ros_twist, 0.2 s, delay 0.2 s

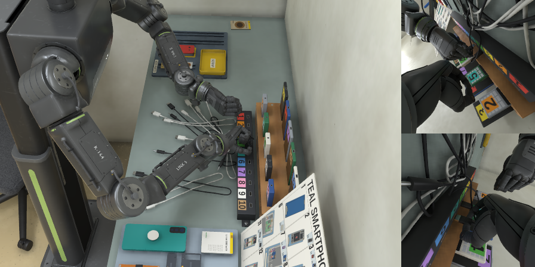R 547 15 57, 89 7 -45, -4 100 7, 4, tips 14 28 90, 15 50 92, 6 38 53, -9 36 47, -19 36 42. L 509 136 105, 96 23 -14, -23 97 1, 0, tips 14 -33 90, 16 -42 91, 6 -37 57, -9 -35 51, -18 -34 46. Base. Camera 492 -991 1109, -7 70 -71, 99 11 0

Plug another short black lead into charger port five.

right_twist: {linear: {x: 0.000, y: 0.001, z: -0.008}, angular: {x: 0.00, y: 0.00, z: 0.00}}
right_gripper: {position: 0.000}
right_thumb: {thumb_x: 0.000, thumb_y: 0.000, thumb_z: 0.000}
right_index: {index_x: 0.000, index_y: 0.000, index_z: 0.000}
right_middle: {middle_x: 0.000, middle_y: 0.000, middle_z: 0.000}
right_ring: {ring_x: 0.000, ring_y: 0.000, ring_z: 0.000}
right_little: {little_x: 0.000, little_y: 0.000, little_z: 0.000}
left_twist: {linear: {x: 0.000, y: 0.000, z: 0.000}, angular: {x: 0.00, y: 0.00, z: 0.00}}
left_gripper: {position: 0.000}
left_thumb: {thumb_x: 0.000, thumb_y: 0.000, thumb_z: 0.000}
left_index: {index_x: 0.000, index_y: 0.000, index_z: 0.000}
left_middle: {middle_x: 0.000, middle_y: 0.000, middle_z: 0.000}
left_ring: {ring_x: 0.000, ring_y: 0.000, ring_z: 0.000}
left_little: {little_x: 0.000, little_y: 0.000, little_z: 0.000}
cmd_vel: {linear: {x: 0.000, y: 0.000}, angular: {z: 0.00}}
